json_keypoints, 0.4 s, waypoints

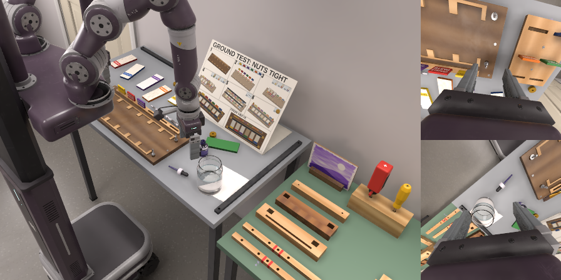R 239 -408 1004, 0 0 -100, 42 91 1, 94. L 327 229 912, -1 -1 -100, 0 100 -1, 56. Base. Camera -353 -1056 1828, 54 50 -68, 70 -71 2
{"right": {"points": [238.8, -408.9, 1123.9, 215.0, -460.0, 1003.6, 263.4, -356.8, 1004.2]}, "left": {"points": [328.1, 229.3, 1031.7, 326.9, 266.6, 911.5, 326.9, 190.8, 911.9]}, "base": [0.0, 0.0, 0.000]}

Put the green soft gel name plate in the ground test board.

{"right": {"points": [238.8, -407.9, 1124.3, 215.0, -459.2, 1004.1, 263.3, -355.9, 1004.5]}, "left": {"points": [297.0, 391.4, 1026.2, 296.8, 431.0, 906.2, 297.3, 352.1, 906.1]}}
